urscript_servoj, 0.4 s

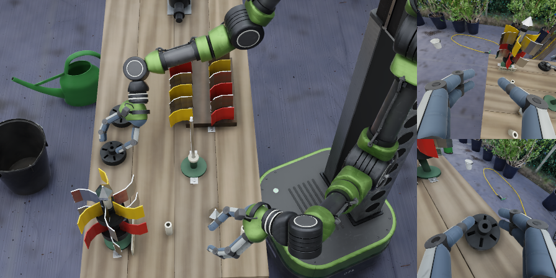R joints 11 26 54 55 -76 6, 738 -199 67, 79 29 -54, 50 -82 28, 41, tips 0 -30 146, 12 29 147, -12 29 147. L joints 28 13 104 69 -104 47, 622 302 273, 78 -28 -56, -34 -94 0, 40, tips 0 29 145, 12 -28 147, -12 -28 147. Torso joints 690. Base. Camera 873 844 1543, -23 -52 -82, -91 41 -1
servoj([0.1958, 0.4470, 0.9376, 0.9524, -1.3293, 0.1082]) # right
rq_move(171) # right
set_thumb([0.000, -0.030, 0.146]) # right
set_index([0.012, 0.029, 0.147]) # right
set_middle([-0.012, 0.029, 0.147]) # right
servoj([0.4958, 0.2286, 1.8222, 1.1973, -1.8218, 0.8283]) # left
rq_move(174) # left
set_thumb([0.000, 0.029, 0.145]) # left
set_index([0.012, -0.028, 0.147]) # left
set_middle([-0.012, -0.028, 0.147]) # left
set_torso([0.690])
set_base([0.000, 0.000, 0.0000])

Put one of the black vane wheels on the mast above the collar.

servoj([0.1933, 0.4794, 0.8128, 0.9754, -1.2725, 0.0317]) # right
rq_move(175) # left
set_thumb([0.000, 0.028, 0.145]) # left
set_base([0.000, 0.000, -0.0001])
